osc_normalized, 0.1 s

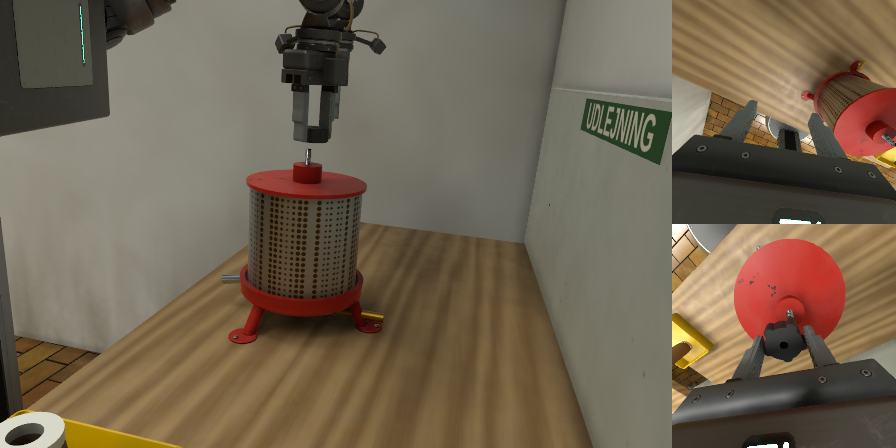R 545 -26 329, 0 -1 -100, 54 84 -1, 54. L 568 235 345, 0 0 -100, 4 -100 0, 72. Base. Camera 600 -858 426, -1 96 -28, 100 3 7

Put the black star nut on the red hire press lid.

[-0.014, 0.029, -0.003, -0.004, 0.001, 0.055, 0.20, 0.000, 0.000, 0.000, 0.000, 0.000, 0.000, -0.31, 0.000, 0.000, 0.000]
